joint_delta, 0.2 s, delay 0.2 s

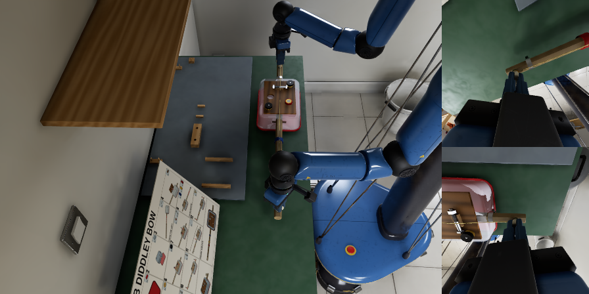R joints 25 4 100 0 -104 -36, 425 -375 99, 0 0 -100, 20 -98 0, 7. L joints 11 2 103 1 -104 -47, 438 279 96, 0 -1 -100, -60 -80 1, 7. Torso joints 816. Base. Camera 493 830 1142, 11 -59 -80, -99 -8 -8

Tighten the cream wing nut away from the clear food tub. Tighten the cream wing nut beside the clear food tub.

R502501501495501766493 L499502498491501231493 B500500500
